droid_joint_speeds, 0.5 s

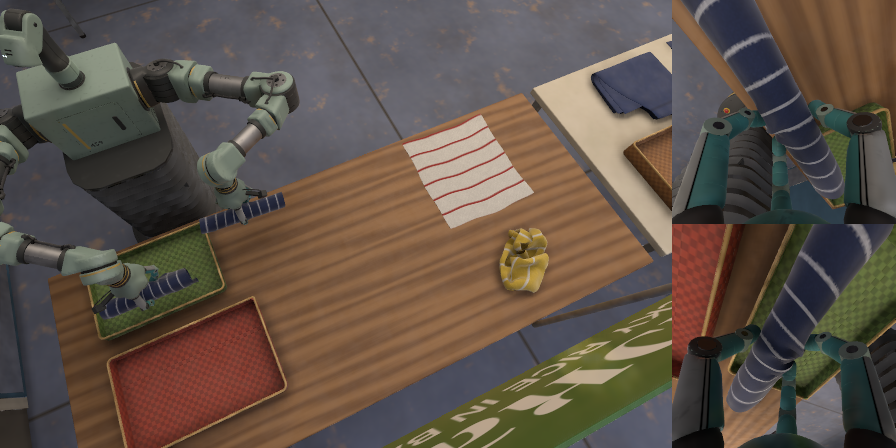R joints 111 10 -115 74 143 -92 -97, 566 -44 130, 0 0 -100, -100 0 0, 47, tips 0 -38 148, 21 19 144, -19 19 145. L joints 105 55 -95 115 -118 111 24, 445 274 136, 3 0 -100, 100 0 3, 45, tips 0 39 148, 19 -18 145, -19 -18 144. Torso joints 257. Base. Camera 992 339 1203, -34 16 -93, 41 91 1

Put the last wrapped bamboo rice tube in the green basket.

[-0.13, -0.04, 0.00, 0.01, -0.15, 0.11, 0.03, 0.78, 0.000, 0.000, 0.000, 0.000, 0.000, 0.000, 0.000, 0.000, 0.000, 0.00, 0.00, 0.00, 0.00, 0.00, 0.00, 0.00, 0.79, 0.000, 0.000, 0.000, 0.000, 0.000, 0.000, 0.000, 0.000, 0.000, 0.000, 0.000, 0.000, 0.000]
